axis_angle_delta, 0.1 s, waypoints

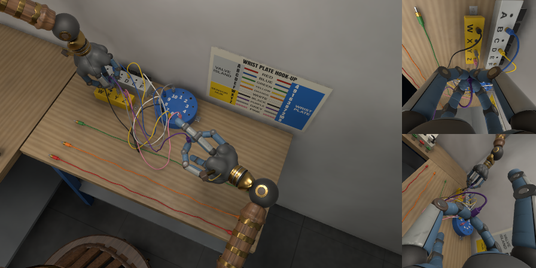R 592 -106 270, 6 98 -19, 100 -4 8, 7, tips 0 -8 161, 115 0 177, -1 18 162, -116 0 177. L 653 300 169, 15 -25 -96, 54 83 -13, 8, tips 0 15 178, 13 0 175, -1 -12 178, -15 0 175. Base. Camera 214 -379 1243, 39 23 -89, 59 -81 5

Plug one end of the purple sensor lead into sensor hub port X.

right position: 0.2 2.6 -7.4; rotation: 0.11 0.67 -0.73 6.2; gripper: 0.0; thumb: 0.0 0.8 -0.6; index: 0.0 0.0 0.0; middle: 0.0 -1.2 -0.9; ring: 0.0 0.0 0.0
left position: 2.0 4.4 -6.5; rotation: 0.92 -0.34 0.20 4.1; gripper: 0.0; thumb: 0.0 -1.4 -0.8; index: -1.3 0.0 -0.7; middle: 0.0 2.0 -1.2; ring: 1.3 0.0 -0.7
base: 0.0 0.0 0.0
